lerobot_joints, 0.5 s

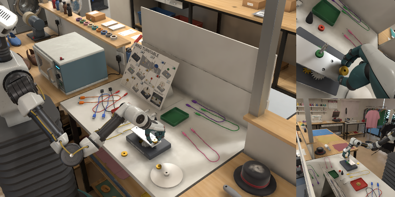R joints 15 39 102 39 -78 3, 502 -414 948, -1 -1 -100, 100 8 -1, 29, tips 15 25 124, 23 69 125, 7 69 125, -10 41 64, -22 40 58. Torso joints 391. Camera -84 -1423 1955, 41 73 -55, 86 -51 -5
{"j1.pos": 15.5, "j2.pos": 39.4, "j3.pos": 101.9, "j4.pos": 39.4, "j5.pos": -77.6, "j6.pos": 3.2, "grip.pos": 30, "thumb_x.pos": 14.7, "thumb_y.pos": 25.0, "thumb_z.pos": 124.1, "index_x.pos": 23.3, "index_y.pos": 68.7, "index_z.pos": 125.3, "middle_x.pos": 6.6, "middle_y.pos": 69.1, "middle_z.pos": 125.5, "ring_x.pos": -10.0, "ring_y.pos": 41.2, "ring_z.pos": 63.9, "little_x.pos": -22.0, "little_y.pos": 40.3, "little_z.pos": 57.7, "t1.pos": 390.5}

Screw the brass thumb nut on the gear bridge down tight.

{"j1.pos": 34.1, "j2.pos": 39.7, "j3.pos": 76.5, "j4.pos": 69.6, "j5.pos": -97.3, "j6.pos": -61.6, "grip.pos": 22, "thumb_x.pos": 14.7, "thumb_y.pos": 29.0, "thumb_z.pos": 124.0, "index_x.pos": 23.3, "index_y.pos": 63.7, "index_z.pos": 125.3, "middle_x.pos": 6.6, "middle_y.pos": 64.1, "middle_z.pos": 125.5, "ring_x.pos": -9.9, "ring_y.pos": 39.9, "ring_z.pos": 65.9, "little_x.pos": -20.8, "little_y.pos": 39.3, "little_z.pos": 60.1, "t1.pos": 390.5}
